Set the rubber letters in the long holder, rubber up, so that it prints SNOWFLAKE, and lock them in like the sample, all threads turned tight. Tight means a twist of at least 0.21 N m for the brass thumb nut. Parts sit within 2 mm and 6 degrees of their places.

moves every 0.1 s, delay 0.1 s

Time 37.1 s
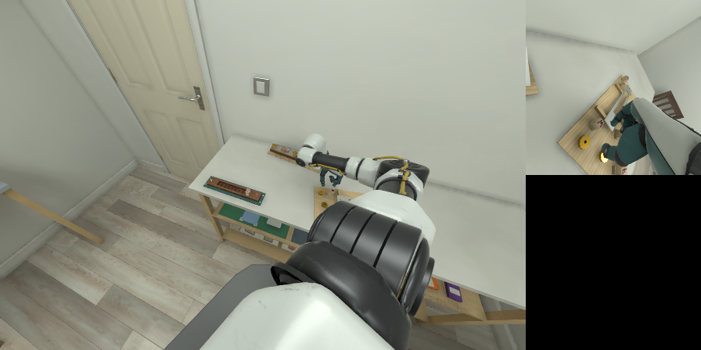C549 R581659372497596473600500492020t515522624i515572626m506544574r490540566l479539560e587584315 E454548

R516510498501516499500
R506507498500507499500
hold
hold
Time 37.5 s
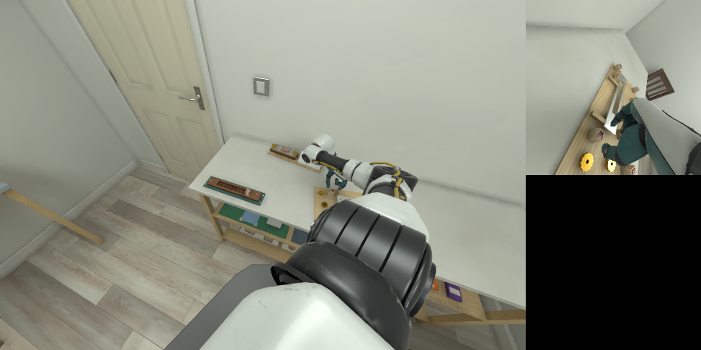C549 R587663372493597475596500471020t515522624i515572626m506544574r490540566l479539560e583590314 E454548

hold
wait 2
R499498499
hold
hold
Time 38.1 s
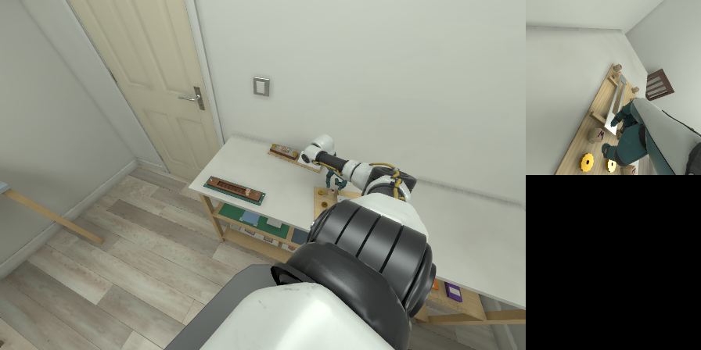C549 R587663372493597475596500472020t515522624i515572626m506544574r490540566l479539560e583591314 E454548

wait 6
R499506500501500500500
R499515500
R499518500
R499513499500499500500
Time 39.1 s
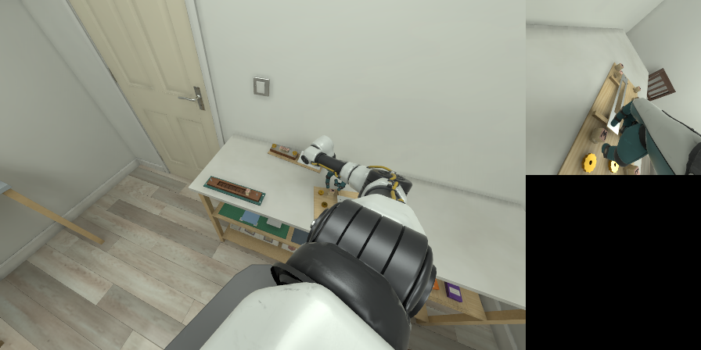C549 R587666372493597476596500472020t515522624i515572626m506544574r490540566l479539560e581595314 E454548

R499506499
hold
hold
hold
